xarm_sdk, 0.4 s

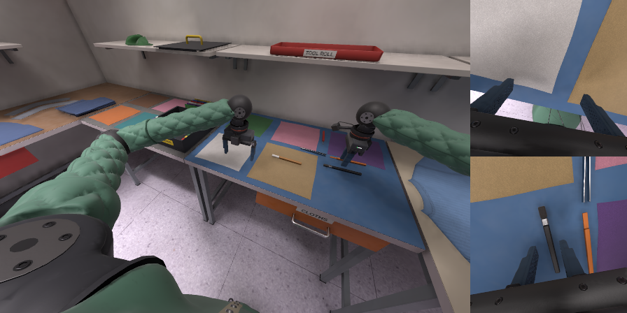R 777 -186 818, 0 1 -100, 100 1 0, 36. L 620 234 831, 0 0 -100, 0 -100 0, 110. Base. Camera 139 35 1267, 69 31 -65, 41 -91 0
right.set_servo_cartesian([776.9, -185.9, 817.6, -179.8, -0.3, 90.4])
right.set_gripper_position(278)
left.set_servo_cartesian([619.9, 233.6, 831.2, 179.9, 0.1, 0.0])
left.set_gripper_position(850)
base.move(0.0, 0.0, 0.0)

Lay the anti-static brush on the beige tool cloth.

right.set_servo_cartesian([778.8, -201.4, 803.9, -179.9, -0.2, 90.4])
right.set_gripper_position(285)
left.set_servo_cartesian([620.2, 233.5, 831.2, 180.0, 0.1, 0.0])
base.move(0.1, 0.1, 0.0)
